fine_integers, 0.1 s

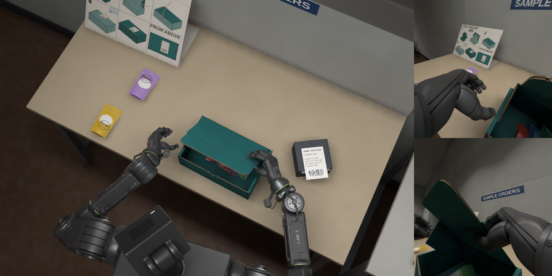R 493 -93 186, 22 87 -43, 78 10 61, 4, tips 12 33 103, 17 49 105, 4 50 105, -10 49 102, -23 47 92. L 492 179 170, 48 -52 -71, -72 -69 3, 42, tips 13 -12 105, 18 -67 105, 3 -67 105, -10 -67 102, -23 -69 91. Base. Camera -64 -164 1927, 32 12 -94, 30 -95 -3
49348,-9330,18596,-12451,-20855,-14673,386,1241,3290,10323,1725,4914,10501,401,4958,10490,-1028,4881,10165,-2291,4661,9205,49214,17904,16987,24347,-10152,9877,4188,1253,-1212,10457,1767,-6659,10549,316,-6661,10544,-1017,-6706,10215,-2274,-6901,9135,0,0,0

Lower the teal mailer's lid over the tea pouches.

48878,-9144,17917,-12195,-21360,-14995,0,1341,5037,9525,1738,3761,9999,399,4405,10235,-971,4761,10152,-2275,4698,9205,50924,19049,20147,23481,-12256,7936,4820,1259,-933,10456,1766,-6940,10549,317,-7020,10544,-1016,-7068,10216,-2275,-7217,9136,-3,0,-1
